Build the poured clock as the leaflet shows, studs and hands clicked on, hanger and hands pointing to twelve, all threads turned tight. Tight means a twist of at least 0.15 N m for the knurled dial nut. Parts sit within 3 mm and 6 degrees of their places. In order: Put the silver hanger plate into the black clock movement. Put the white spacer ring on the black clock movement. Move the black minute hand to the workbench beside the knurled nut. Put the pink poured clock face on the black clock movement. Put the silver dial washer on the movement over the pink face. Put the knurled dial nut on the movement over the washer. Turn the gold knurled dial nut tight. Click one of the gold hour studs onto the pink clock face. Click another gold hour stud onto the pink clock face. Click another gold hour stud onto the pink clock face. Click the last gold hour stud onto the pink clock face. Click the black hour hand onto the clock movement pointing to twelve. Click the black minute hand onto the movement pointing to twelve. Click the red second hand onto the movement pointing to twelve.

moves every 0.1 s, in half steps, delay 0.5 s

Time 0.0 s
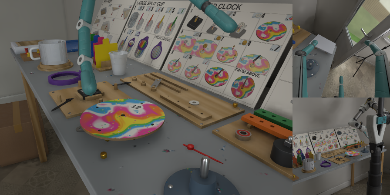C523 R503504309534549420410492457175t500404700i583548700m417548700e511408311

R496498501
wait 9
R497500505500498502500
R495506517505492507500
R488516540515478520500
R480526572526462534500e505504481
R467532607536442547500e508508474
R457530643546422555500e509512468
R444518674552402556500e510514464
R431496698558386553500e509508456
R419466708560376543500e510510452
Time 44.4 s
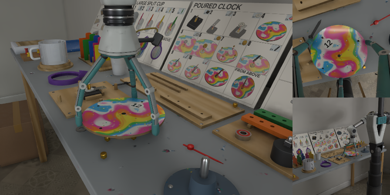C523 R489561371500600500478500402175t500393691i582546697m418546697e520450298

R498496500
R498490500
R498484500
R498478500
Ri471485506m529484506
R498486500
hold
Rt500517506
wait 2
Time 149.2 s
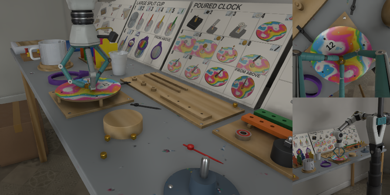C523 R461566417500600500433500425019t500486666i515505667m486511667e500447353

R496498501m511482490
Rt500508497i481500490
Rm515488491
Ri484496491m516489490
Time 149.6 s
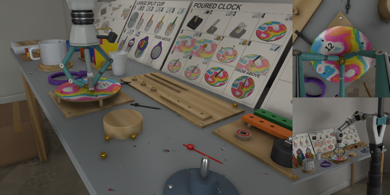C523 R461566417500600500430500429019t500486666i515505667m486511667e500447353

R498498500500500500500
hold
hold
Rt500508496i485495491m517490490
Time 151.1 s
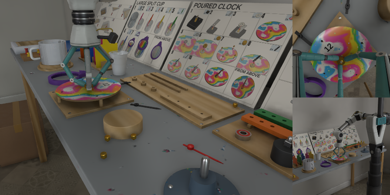C523 R461566417499600501429500429019t500486667i511510666m482506667e501447352

Rt500498499
Rt500498500i502501500m500501500
Rt500498500i503499500m502501499
Rm503502500
Ri502498501m502501500
Rt500500501m501501500
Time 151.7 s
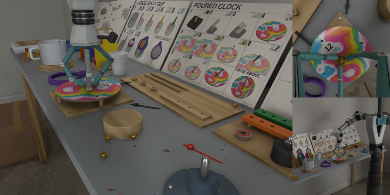C523 R461566417499600501429500429027t500482667i514512667m479508668e501447352

hold
hold
hold
R490498504500500498500t500505500i496497500m505498500
R485498509
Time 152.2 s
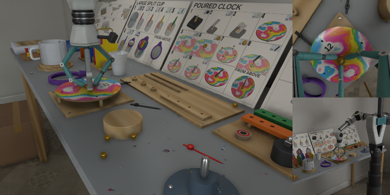C523 R461566417499600501429500429028t500480667i517511667m482510668e501447352

R485498509t500505500i495497500m500500499
Rt500504498i496498498m503498498
Rt500510494i488494493m510494494
Rt500515490i481491488m517490490
Ri481490488
Rt500513492i482491489m513492492
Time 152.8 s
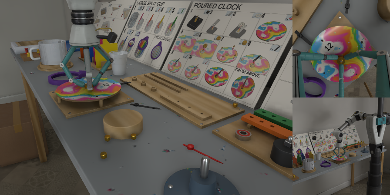C523 R460566417500600500429500429022t500483668i515508668m485509668e500446353

R492498503500500500500t500512493i482492490m512493493
hold
Rt500511493
hold
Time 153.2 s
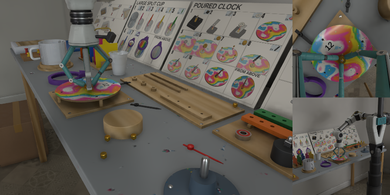C523 R460566417500600500429500429019t500485667i516508668m488507666e500447354

R494498503
R496498503
R498498500
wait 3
R498498500500484498500
R498498500500470498500
R498498500500456498500t500511494i482492489m513494493
R498498500500450500500
R498498500500448500500
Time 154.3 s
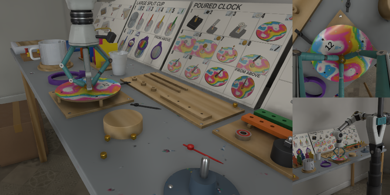C523 R460566417499600500429499429019t500485667i516508668m487507666e500447353

R498498500500450500500t500510495i483490489m515496493
R496498501502462500500
R496498501t500509495i485488489m516499493
hold
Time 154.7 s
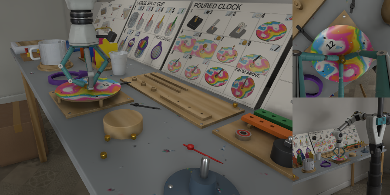C523 R460566417500600500441500419019t500486666i515510668m487506666e500447353

hold
Ri486486489m517501493
hold
R496498501500496498500t500508496i486485489m517502493
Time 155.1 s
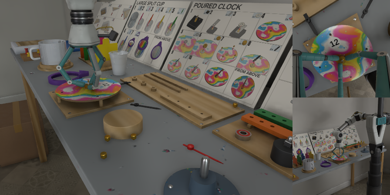C523 R460566417499600500462500408019t500486666i514512668m485505666e501448353

R498498500500484498500
R498498500500468498500
R498498500500456500500i486483488m517504493
R498498500500452500500
R498498500500462500500
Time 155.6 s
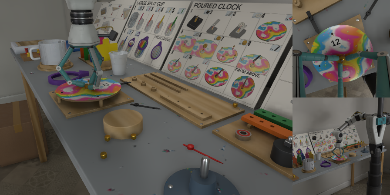C523 R460566417499600500464500407019t500486666i514512668m486504666e501448353

Ri488480488m518506493
hold
Ri489478488m517507494
Ri489477488
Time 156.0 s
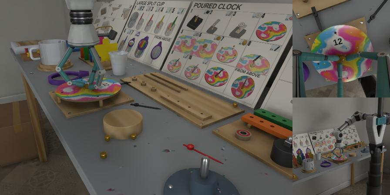C523 R460566417500600500481500402020t500486666i513514668m485503666e501448353

Rm515507494
R502498500502496500500
R502498500502482500500i489478488
R502498502500468500500
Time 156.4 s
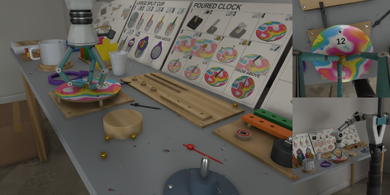C523 R460566417500600499490499400019t500486666i513515668m486502666e501449353

R502498502500456500500
R502498502500452500500
R502498502502462500500t500506497i490478489m513509495
hold
Ri492477490m512510496
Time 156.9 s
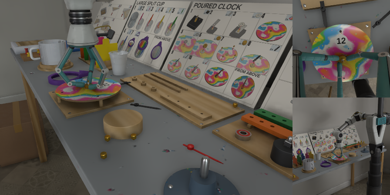C523 R459566417500600500494500400019t500486666i514515668m487502666e501449353

Rt500505498
Ri492478491
R505498503500498502500i493478491m511511497
hold
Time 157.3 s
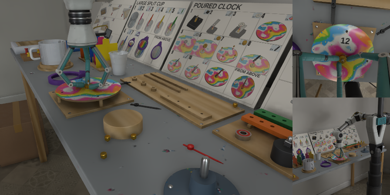C523 R459566417500600500516500401018t500487666i512517667m487499665e501449353

hold
Ri493478492
R498498500500500500500m510510497
hold
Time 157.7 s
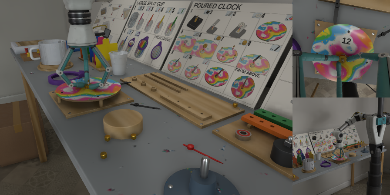C523 R459566417500600500519500402018t500487666i512517667m487499665e501449353

hold
hold
R498498500500500500500
hold
hold
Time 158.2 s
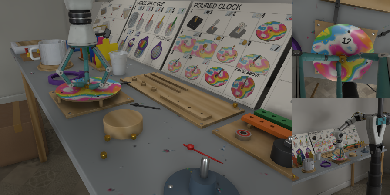C523 R459566417500600500518500402018t500487666i512517667m487499665e501449352

hold
R498498500500500500500
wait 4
Rt500503499i494490496m504503499
Rt500501500i499499500m500501500
Rt500499500i501500500m499501500
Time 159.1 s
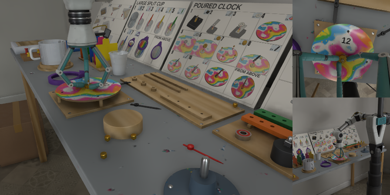C523 R459566417500600499517499401019t500486667i512516667m487499665e501449353

Rt500498500i502501500m499501500
Rt500498500i503501500m498501500
Rt500497500i503501500m498501500
Rt500497500i503501500m497502500
Rt500497500i502497500m496505501
Rt500498500i501494500m497507501
Rt500498500m499506501
Ri500496500m500504501
hold
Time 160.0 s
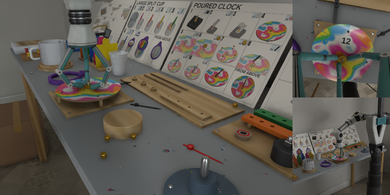C523 R459566417500600499518500402026t500482667i516518668m484501665e501449353

hold
Ri500498499
hold
hold
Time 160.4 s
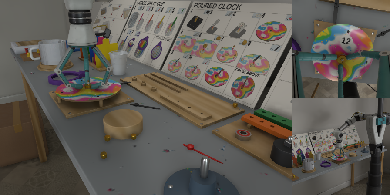C523 R459566417500600500518500402029t500479667i518513668m482509667e501449353

R505496503500498500500i499499499
R513492504500496500500
R513480504
R509466503
R502446502i500500501m500501500e506462489
R498430500
R498428500
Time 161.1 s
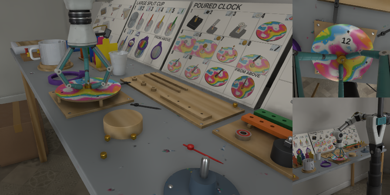C523 R460566417500600500518500402029t500479667i518511667m482509667e501449352

R496440501
R498458500
hold
hold
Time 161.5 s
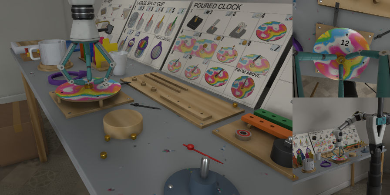C523 R461560417500600500519500402029t500479667i518510667m482510667e502444351

hold
hold
hold
Rt500495504i504502503m496502504
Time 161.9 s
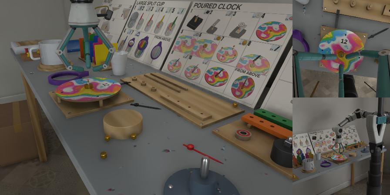C523 R461552417500600500519500402029t500479667i518510668m482510667e503440350

Rt500472517i523513516m477513517
Rt500435523i555532523m445532523
Rt500415510i571541511m429541511
Rt500434496i559534496m441534496
Rt500468492i533519491m467519491
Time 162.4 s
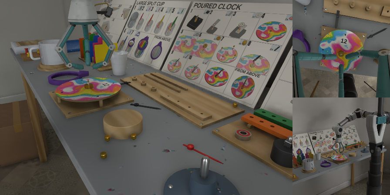C523 R461551417500600500519500402029t500479667i518511668m482510667e503440350

Rt500490496
Rm497502498
hold
R496504501t500507502i494497502m506497502
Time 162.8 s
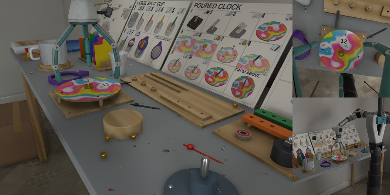C523 R461551417500600500519500402175t500385687i595555688m405555688e503440350

R496514499t500513507i489494507m510494507
R494522499t500512507i490494507m510494508
R494528499t500506503i495497503m506496504
R494530499t500514506i485491507m517490508
R493530497t500503501i496498502m505498502
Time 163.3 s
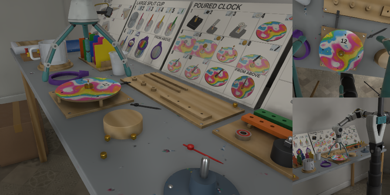C523 R461551417500600500519500402175t500377684i606561683m394561683e503440350

R496528499t500506502i492495504m508495504
R496526499t500493498i507504498m492505497
R496526499
R496524499t500495498
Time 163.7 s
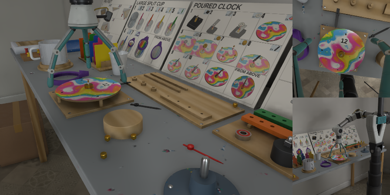C523 R461555417500600499519500402175t500393691i593554691m408553692e502442350

R498520500i502501499
R498518500
R498514500
R498508500
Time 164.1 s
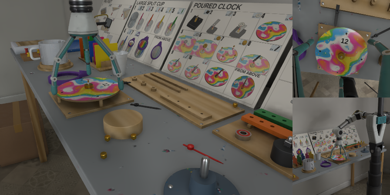C523 R460559417500600499519500402175t500390691i594554692m407554692e502445351

hold
hold
hold
Rt500504504i494497504m505497504
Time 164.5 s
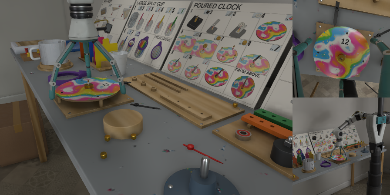C523 R460563417500600500519500402175t500390690i596555691m405555691e501447352

Rt500510507
Rt500505504i495497504m505497504
Rt500505503i496497503m504497503
Rt500505502i495497502m505497502
Rt500511504i489494504m511493504
Rt500502501i498499501m501499501
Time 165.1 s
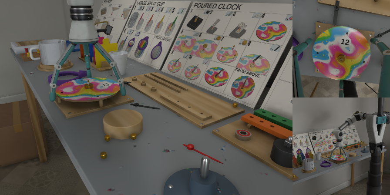C523 R460563417500600500519500402175t500392693i593554693m407554693e501447352

Rt500502501i501500500
Rt500507502i494496502m506497502
Rt500510503i490494504m511494504
Rt500507503i493496503m507496503
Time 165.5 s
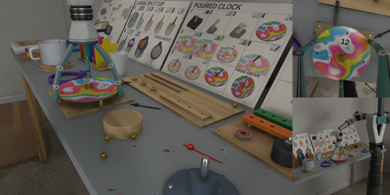C523 R460563417500600500519500402175t500398697i588551696m412551697e501447352

Rt500509503i489494504m510494504
Rt500511504i487493505m513493505
R498500500500498500500t500509503i490494504m510494504
R498500498500494500500i491495504
R498500498500490500500m509495503
R498500498500488500500t500508502i492495503m509496503
R498500500500488500500t500507503m509497503
Rt500508503m510497503
Rt500512504i488490505m516495505
Ri489490505m515496505
